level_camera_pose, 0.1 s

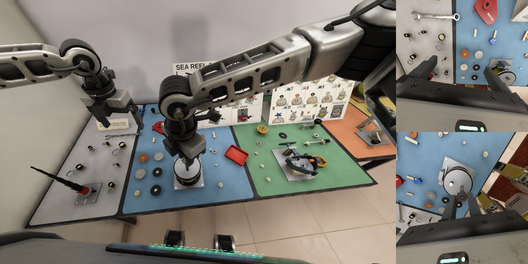R -36 347 190, 0 100 0, 67 0 -74, 26. L -250 324 304, 0 100 0, 100 0 -7, 110. Base. Head 4 50. Camera 1306, 0 77 64, 100 0 0
R491587297500600500567500426026 L437581326500600500600500493110 B500500500 E500500

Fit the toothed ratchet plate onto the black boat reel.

R491588297500600500567500426000
